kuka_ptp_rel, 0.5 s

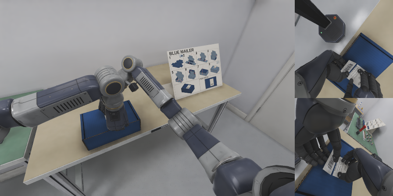R joints 1 74 -35 54 73 -98 -56, 554 28 954, 1 0 -100, -12 99 0, 36, tips 15 22 125, 21 73 126, 4 72 125, -12 73 122, -27 75 110. L joints 13 99 -83 87 89 -96 -111, 497 21 964, 72 -3 -69, 69 -8 72, 15, tips 15 -32 125, 21 -62 125, 4 -61 125, -12 -63 121, -28 -65 109. Torso joints 490. Base. Camera 115 -22 1363, 76 -20 -62, -26 -97 0

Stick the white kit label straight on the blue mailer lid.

R: GRIP(38.8)
R: SET_index({index_x -1.0, index_y 0.4, index_z -1.5})
R: SET_middle({middle_x -1.0, middle_y -0.3, middle_z -0.3})
L: PTP_REL {A1 -0.30, A2 0.81, A3 1.95, A4 5.25, A5 1.44, A6 -2.01, A7 5.69}
L: GRIP(15.9)
L: SET_middle({middle_x 0.2, middle_y -1.2, middle_z 0.5})
